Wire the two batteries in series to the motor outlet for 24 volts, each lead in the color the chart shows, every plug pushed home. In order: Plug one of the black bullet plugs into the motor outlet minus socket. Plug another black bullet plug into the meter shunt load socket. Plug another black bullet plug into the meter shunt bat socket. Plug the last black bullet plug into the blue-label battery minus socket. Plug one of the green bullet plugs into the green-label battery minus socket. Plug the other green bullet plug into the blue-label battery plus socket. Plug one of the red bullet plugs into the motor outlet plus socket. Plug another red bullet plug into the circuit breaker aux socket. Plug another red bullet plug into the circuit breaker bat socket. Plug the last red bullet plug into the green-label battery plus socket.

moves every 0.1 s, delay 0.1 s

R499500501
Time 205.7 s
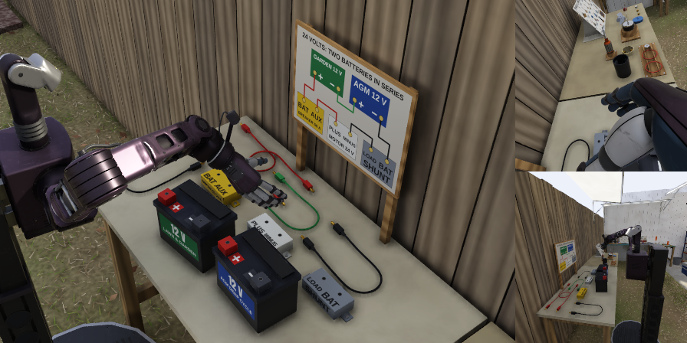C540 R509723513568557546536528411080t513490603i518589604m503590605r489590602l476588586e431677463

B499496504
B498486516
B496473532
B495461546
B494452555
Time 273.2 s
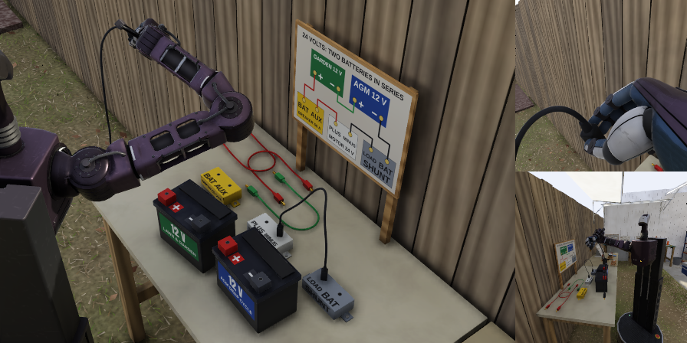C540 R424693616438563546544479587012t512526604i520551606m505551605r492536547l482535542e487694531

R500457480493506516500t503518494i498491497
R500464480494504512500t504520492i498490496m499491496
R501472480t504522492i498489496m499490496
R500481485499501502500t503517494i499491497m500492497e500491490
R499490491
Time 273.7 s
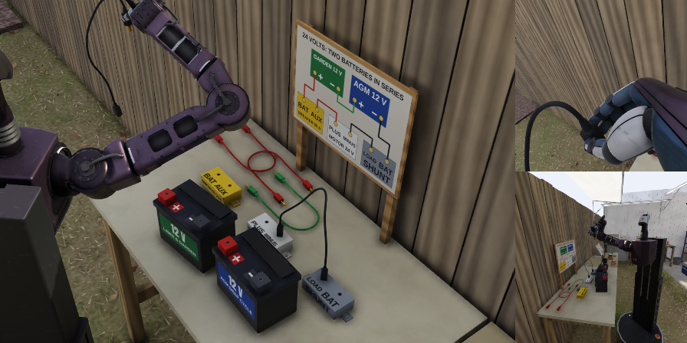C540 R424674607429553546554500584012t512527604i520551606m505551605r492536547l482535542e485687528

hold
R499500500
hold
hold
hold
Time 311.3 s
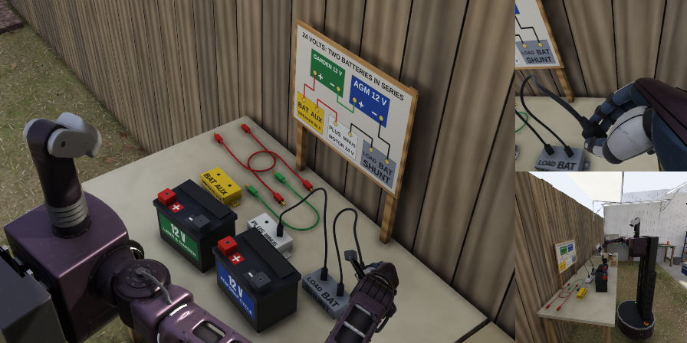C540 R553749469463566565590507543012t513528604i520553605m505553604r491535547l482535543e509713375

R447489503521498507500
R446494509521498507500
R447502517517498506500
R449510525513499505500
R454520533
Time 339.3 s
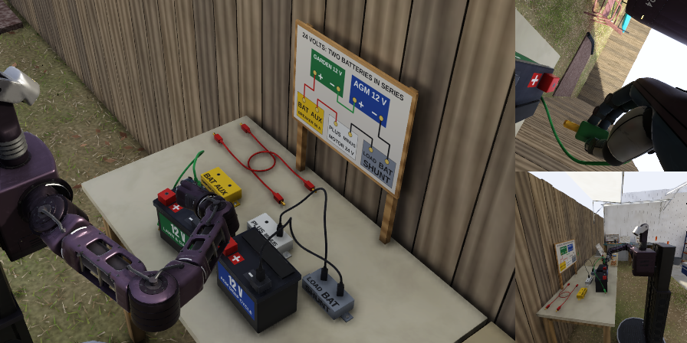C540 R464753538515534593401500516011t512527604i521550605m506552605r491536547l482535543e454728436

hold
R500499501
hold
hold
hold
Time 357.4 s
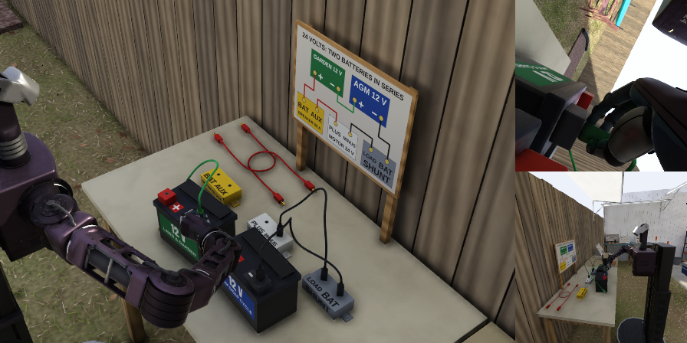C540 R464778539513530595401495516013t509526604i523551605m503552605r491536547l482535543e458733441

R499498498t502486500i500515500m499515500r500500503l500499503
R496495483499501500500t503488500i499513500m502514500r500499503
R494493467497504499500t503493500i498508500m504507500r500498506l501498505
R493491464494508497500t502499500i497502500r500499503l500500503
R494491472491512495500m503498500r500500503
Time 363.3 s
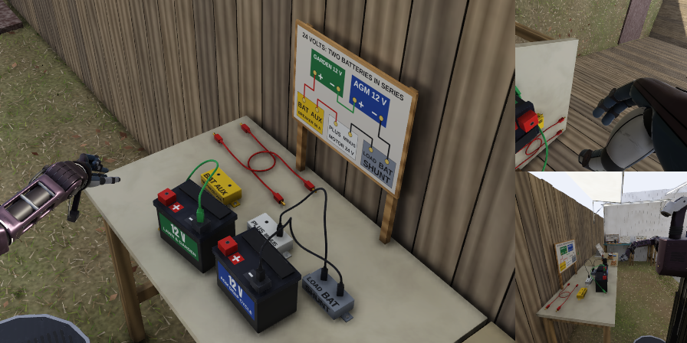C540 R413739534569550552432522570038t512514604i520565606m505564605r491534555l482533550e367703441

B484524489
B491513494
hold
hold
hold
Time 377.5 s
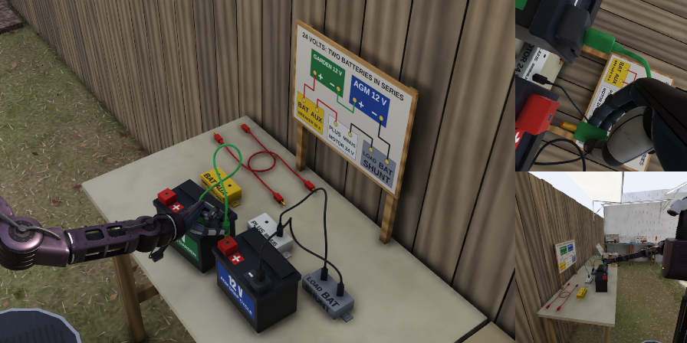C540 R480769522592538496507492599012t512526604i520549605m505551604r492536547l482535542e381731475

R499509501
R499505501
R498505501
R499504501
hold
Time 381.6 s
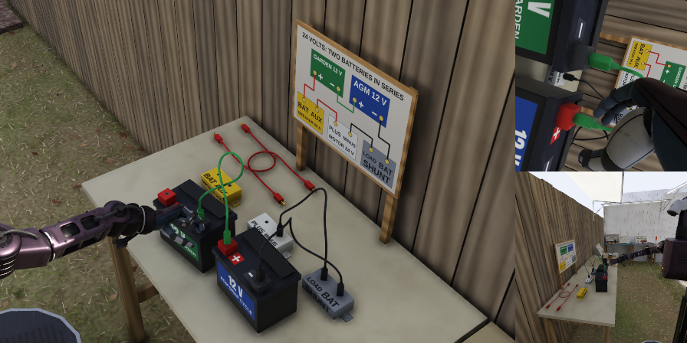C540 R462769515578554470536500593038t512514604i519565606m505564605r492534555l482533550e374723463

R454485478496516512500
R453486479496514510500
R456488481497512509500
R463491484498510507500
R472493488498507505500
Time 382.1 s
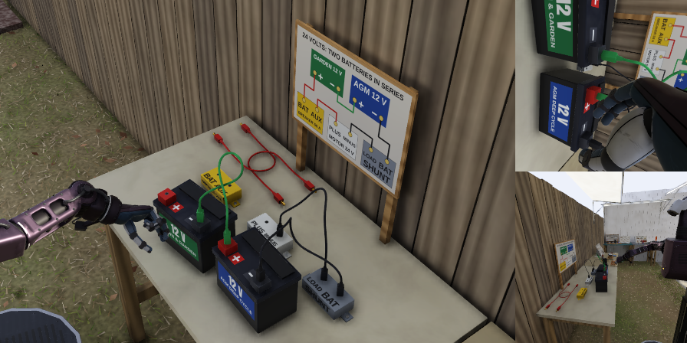C540 R440763504557564449557513581037t512514604i519565606m505564605r492534556l482533550e366712454

R484496494499504503500
hold
hold
hold
hold
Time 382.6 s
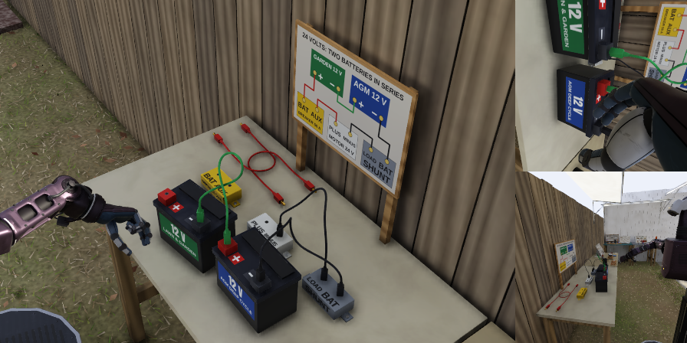C540 R433761500551566445561517577037t512514604i519565606m505564605r492534556l482533550e363708452

hold
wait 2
B502500505
B506501518
R501500502 B512502537
B517503553
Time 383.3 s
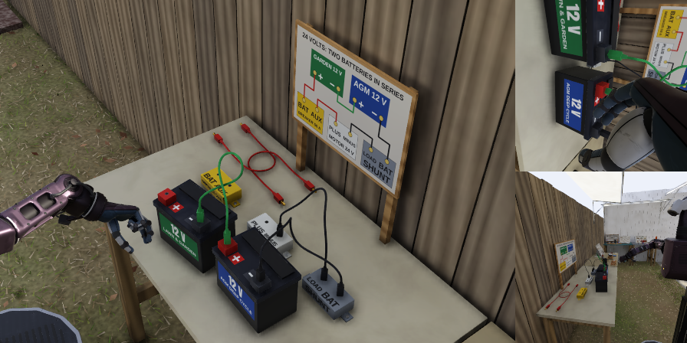C540 R434761503552566446560517578037t512514604i519565606m505564605r492534556l482533550e366708454

B521503561
B521503560
B517503551
B511502535
B506501517
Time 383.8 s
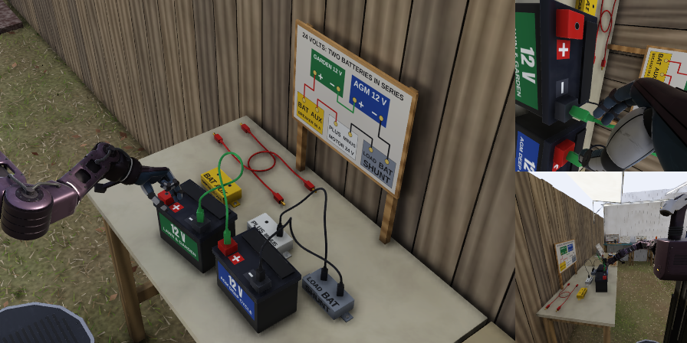C540 R450762539561566457543517589037t512514604i519565606m505564605r492534556l482533550e391708476

B505500514
B509499526
B515498544
B520498557
B521498560
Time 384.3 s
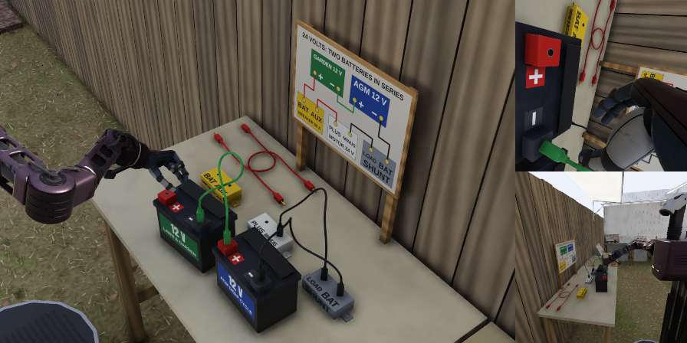C540 R453761555566566464534517593037t512514604i519565606m505564605r492534556l482533550e403708488

B520498556
B515499543
B508499525
B504499514
B506498519
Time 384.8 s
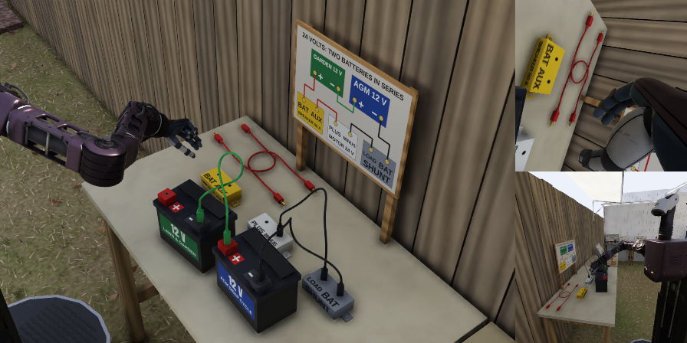C540 R459762588570566475518517597037t512514604i519565606m505564605r492534556l482533550e420708511

B512496535
B518494551
B521493560
B520493559
B516494549
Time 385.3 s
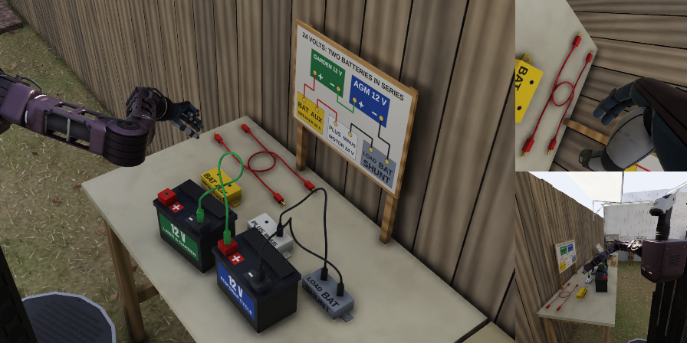C540 R460761611573566485504517598037t512514604i519565606m505564605r492534556l482533550e432709531

B511496532
hold
hold
hold
hold
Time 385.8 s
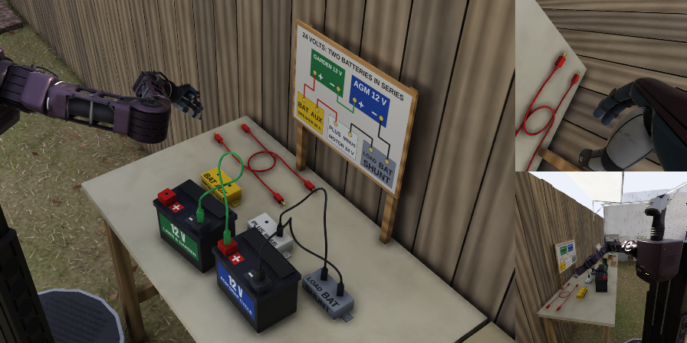C540 R459761628574566493494517598037t512514604i519565606m505564605r492534556l482533550e439708546

hold
hold
R499503501
R499509500e500509500
R499518500e500518499
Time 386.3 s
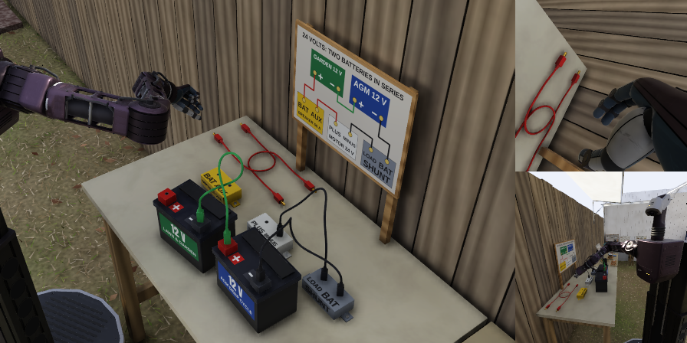C540 R459761628574566493495517598037t512514604i519565606m505564605r492534556l482533550e439709546

R499526500e500525499
R499529500e500527500
R499528501e500527500
R499527501e500526500
R499524500e500524500
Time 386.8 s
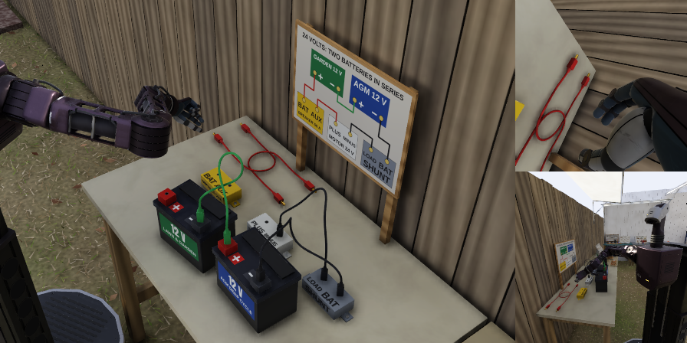C540 R459773628574566493495517598037t512514604i519565606m505564605r492534556l482533550e439720546

R499518500e500522498
R499510500
hold
hold
hold
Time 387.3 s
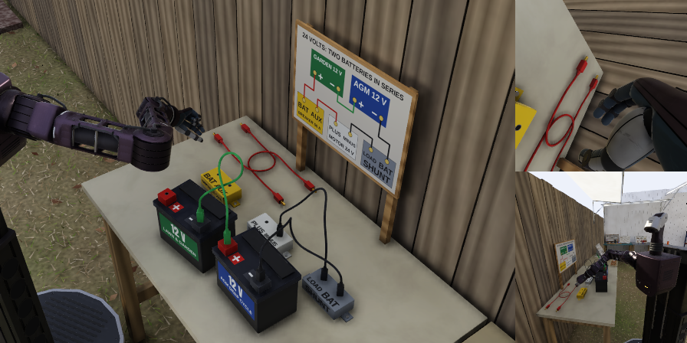C540 R459781628574566493495517598037t512514604i519565606m505564605r492534556l482533550e439728545

hold
R506492493502506503500
R514485485504512507500
R522483480506517509500
R525488480506517509500
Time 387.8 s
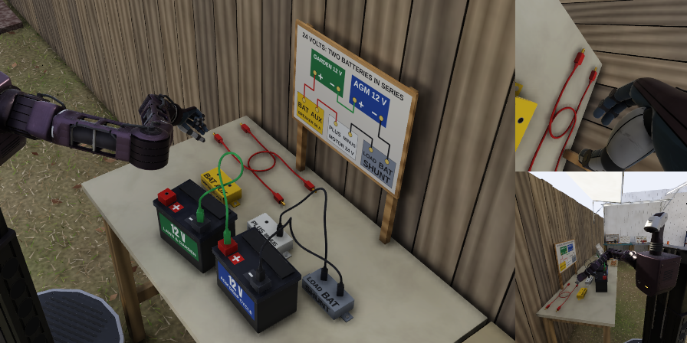C540 R462778624570571488503514599037t512514604i519565606m505564605r492534556l482533550e438725543

R529494482506517508500
R532499484507517508500
R534505486507517507500
R536510487507518506500
R536514489506518505500
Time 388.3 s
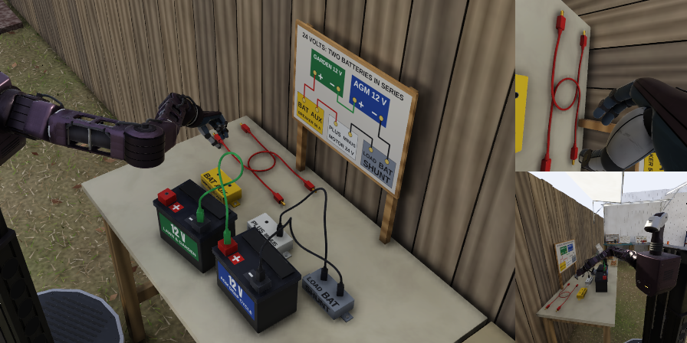C540 R477777615554581479530505595037t512514604i519565606m505564605r492534556l482533550e437720539

R536517490506518505500
R537520492505518503500
R538523492504519502500
R537527494503519501500
R537529494502520500500
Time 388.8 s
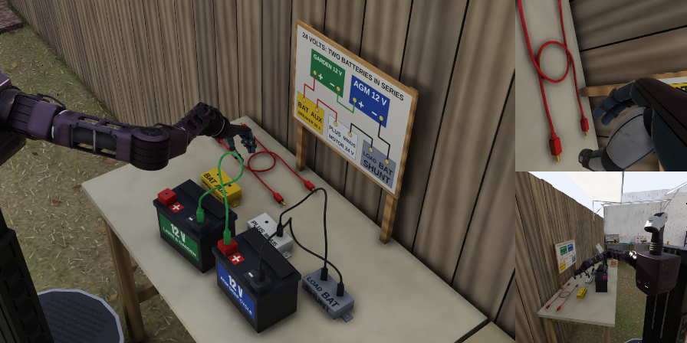C540 R494787610541587471558500582037t512514604i519565606m505564605r492534556l482533550e438726544

R537532495500520498500
R536534496499520498500
R533538496497519498500
R527538496496518498500
R516526497497512498500
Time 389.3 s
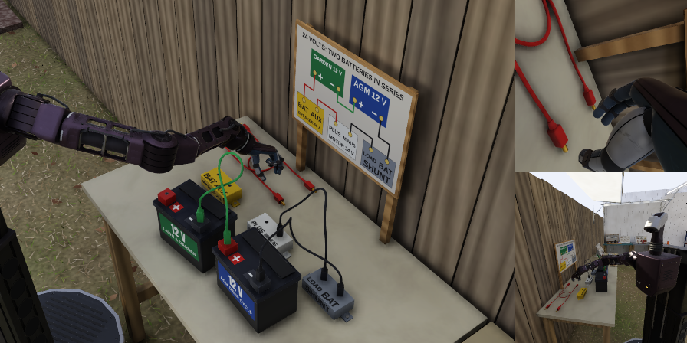C540 R510801607531587460579500561037t512514604i520565606m505564605r492534556l482533550e439741559

hold
hold
hold
hold
hold
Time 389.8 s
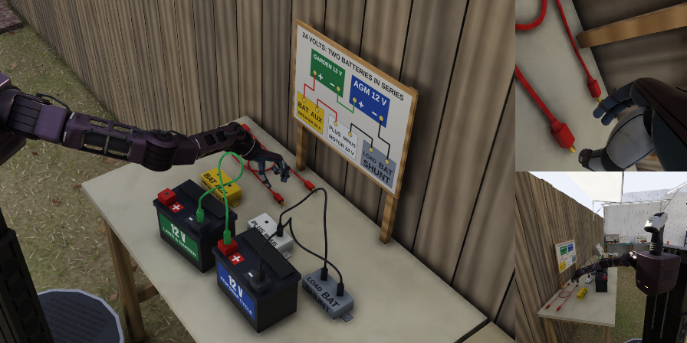C540 R514808606528585455585500553037t512514604i520565606m505564605r492534556l482533550e438747568

R499505500t500504500i500495499m500496500
R498511499501501499500t501509499m500496499r500500499
R498518498502501498500t500504500i500496500m500497500r499500500
R498522498503501498500t501511498i500495499m500495499r500500499l500500499
R499521497502500498500t500498501i500501501m500501501r500500501l500500501
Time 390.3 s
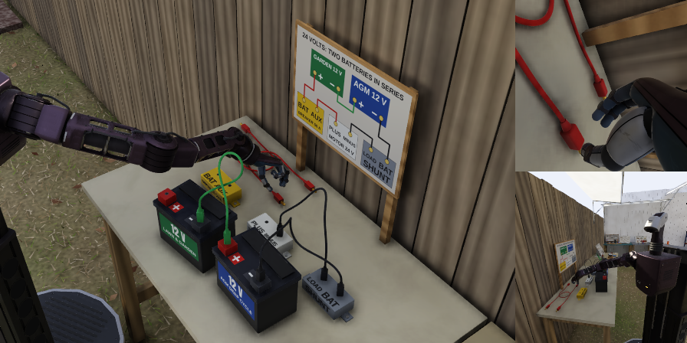C540 R514813606529585456586498552027t513520604i519560605m505561605r492533555l482533550e438749569

R499517498t501511498i500495499m500495499r500500499l500500499
R500512498t499495502i500502501m500501501r500500501l500500501
R500509499t499496501
hold
R499501500t500496500
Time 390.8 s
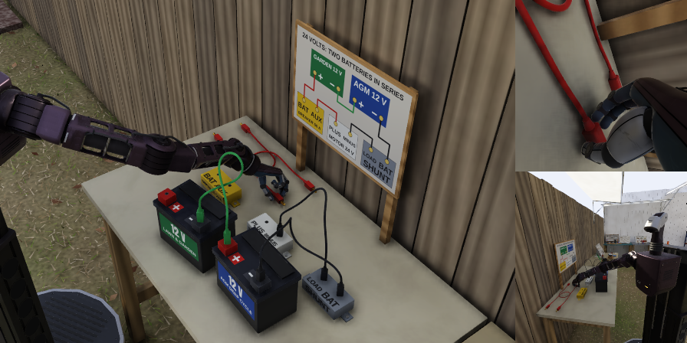C540 R515820605530585457585496552026t512521605i519559606m505559605r492533556l482533550e436753572

Rm500501500
Ri501501500
hold
Rt500506500i501495500m500494500
Rt500505500m500495500
Rt500505500i500494500m500494500
Rt500505500i500493500m500494500
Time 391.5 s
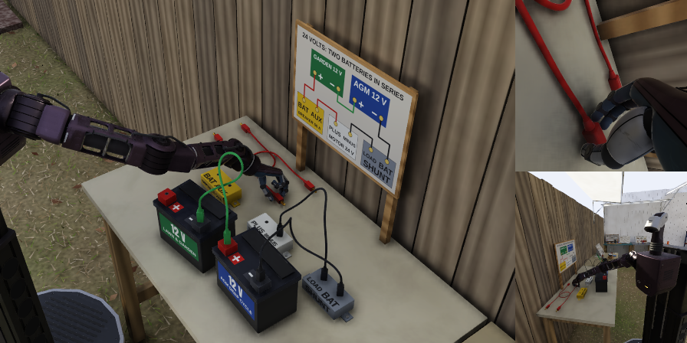C540 R515820605530585457585496552023t513522605i520558606m505556606r492533556l482533550e435753573

Ri500493500m500494500
Rt500504500i500493500m500494500
Rt500499500i500492499m500499499
Ri500491499
Rt500506498i500495498m500496498r500500499
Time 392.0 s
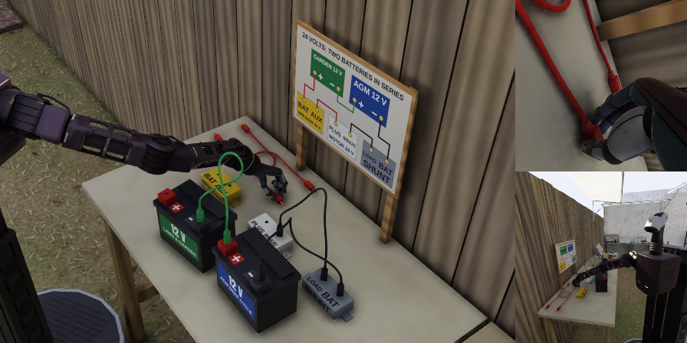C540 R515820605530585458585496552014t513524605i520552607m505551606r492533556l482533550e435753573

Rt501517495i499493497m500492497r500500498l500500498
Rt503525492i498490496m499489496r500500497l501500498
Rt503526490i498488495m499488495
Rr500500497l501501498
Rt503524491l501500498
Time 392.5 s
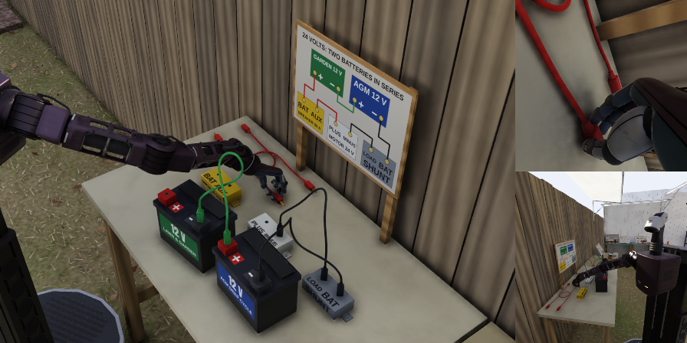C540 R515820605530585458585496552011t513526605i520550606m505550605r492533553l482533549e435753573

Rr500500498
Rr500500498l500500498
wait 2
Rr500500498l500500498
hold
R498492499501500500500
R497477499501499500500
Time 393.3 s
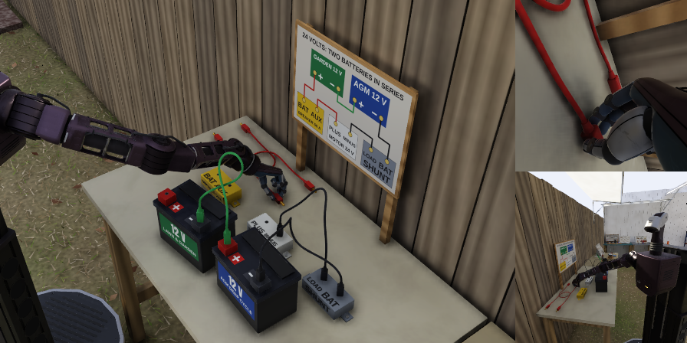C540 R515820605530585457585496552011t513526605i521550606m506550605r492533549l482533544e435753573

R496458498503496498500t502521493i497490497m499489495r500501499l500501499e511471466
R493444497505493497500t502518494i497491497m499490496
R491437495507490496500t503521492i497490496m499489495
R490435496508488496500t503523491i498488495m499488494r499501499l500501499
R490435497509486495500t503524490
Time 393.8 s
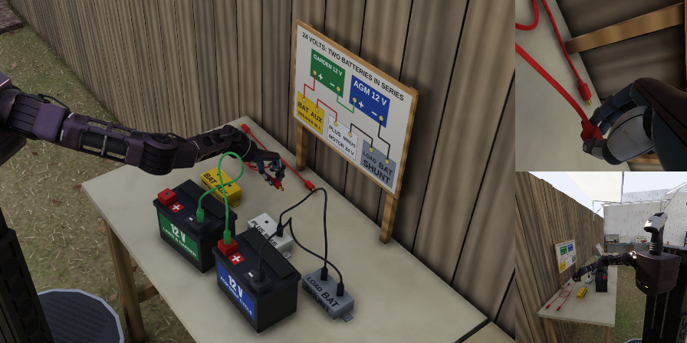C540 R513801605536586465581490558012t513525605i520550606m505550605r492534548l482534543e439740557

R490436499510486495500
R490436500510486494500t502524491r500501500
R490436502510486494500
R491436505509486493500
R492436509508487492500
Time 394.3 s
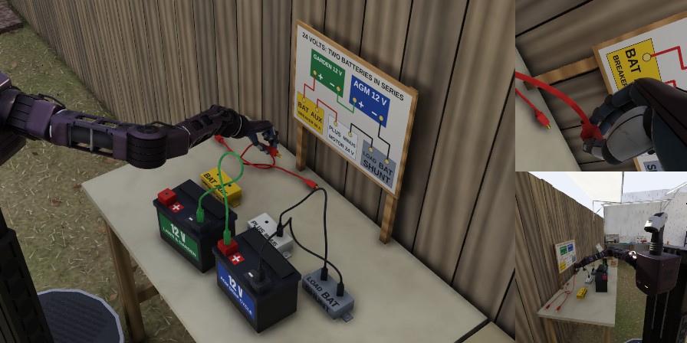C540 R509771605550586488564473572011t513525605i521550606m505549605r491535547l482535542e437720539

R493437513507488491500
R494439516506490490500t502521492i498490496m499490495
R494441519505492488500t501519494i498491497m499491496r500501499
R495441521504493487500
R493443524504494485500t502522492i498490497m500490495r500501500
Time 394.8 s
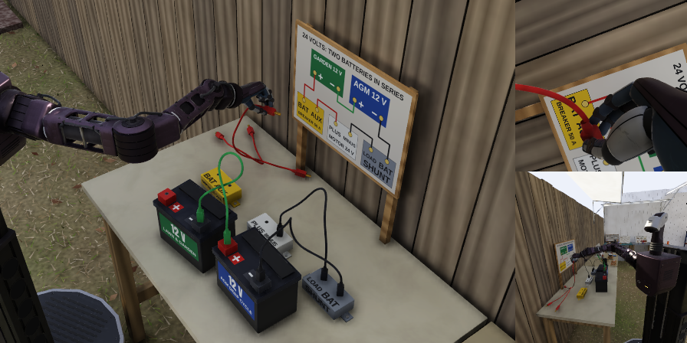C540 R507742611563577507545456578011t513525605i521550606m505549605r492536547l482535542e433711534

R491444526504494484500t502524491i498489496m500489495
R488445526503495482500t503525490m499488494
R484446526503495481500
R478449523504494480500i497489496
R471453520504493480500
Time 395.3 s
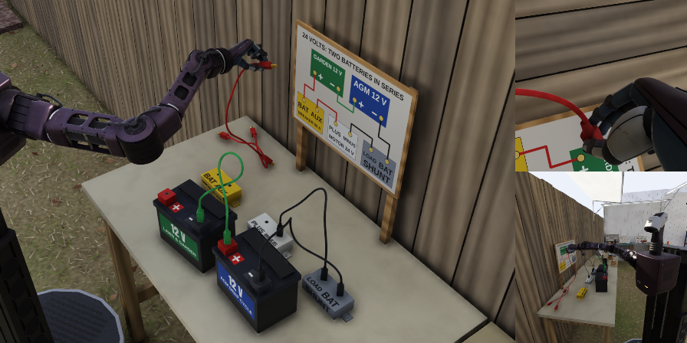C540 R503714623580557517524443579011t513525605i521549606m505549605r492537547l482535542e436715537

R463458514505492481500
R456464508506490482500e494492487
R451470502507488483500e488486478
R446476496507486485500e483485470
R443485491506483487500e479488466
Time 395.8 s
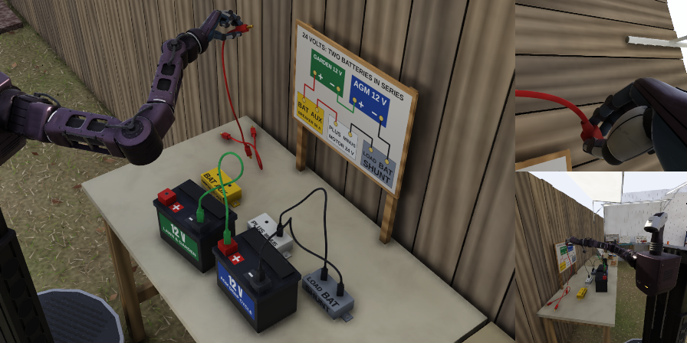C540 R486694630590528533493434575011t513525605i520550606m504549605r492537547l482535542e434713534

R443493486506481490500
R447502484504480494500
R452510482502479498500t502524491
R460517483499478500500
R467523483497478502500
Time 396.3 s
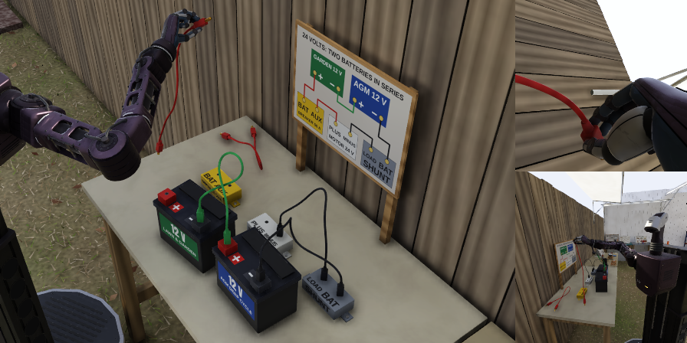C540 R460691624579511560462431562011t513525605i520550606m504549605r492537547l482535542e423712518

R475528484494479503500
R481531486492479504500
R488533488490480504500
R493535489489481504500
R497535491488482504500
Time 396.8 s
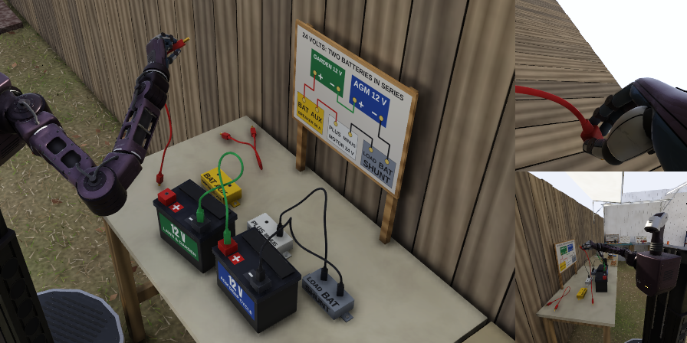C540 R447704617554519582445435552011t513525605i520550606m504549605r492537547l482535542e416730511

R500532493488484504500
R501527495489487503500
R502522496491490502500
R501515498494493501500
R501507499t501522492i498489496m500489494
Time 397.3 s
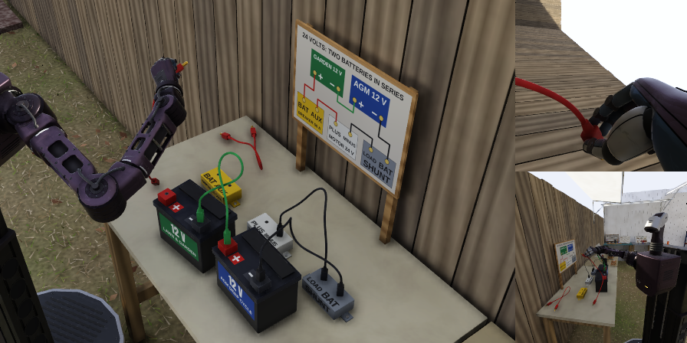C540 R447719614532536587436440548011t513525605i520550606m504549605r492537547l482535542e416734511

Rt500518494i498492497m501491496
R499500501499500500500
Ri499492497
hold
hold
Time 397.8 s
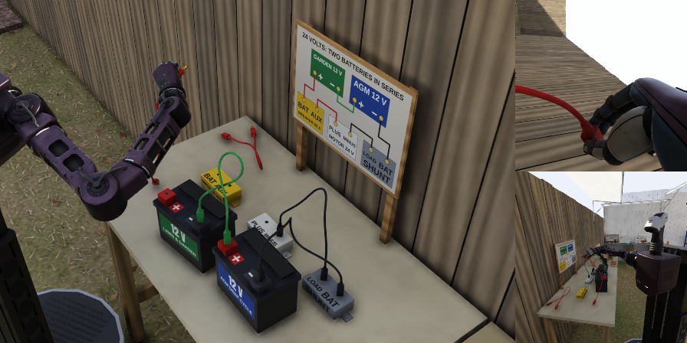C540 R447721613529539587435441548012t512525605i519549606m506549605r492537547l482535542e416733512

hold
hold
hold
R495520497493497498500t503519494
R490541492486494497500e493498493
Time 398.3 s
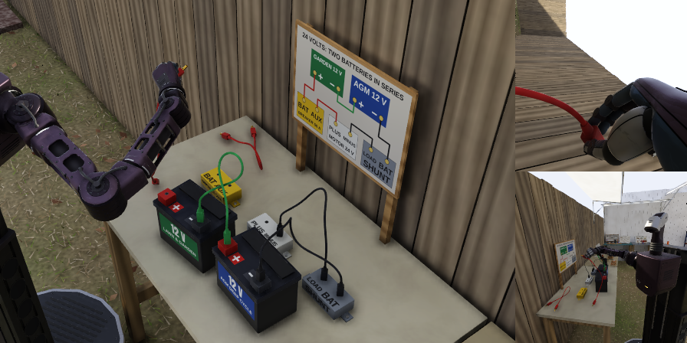C540 R447721613529539587435442548012t511525605i520549606m506550605r492537547l482535542e416733512

R487555491481492496500e495496495
R487556493481491495500t503521492i498492497m498489495e499493498
R488556497481491495500t503523491i498491497m498488494e504490502
R489556500481490495500t503525490i498490496e509489506
R489555504481489495500m500487493e515489512
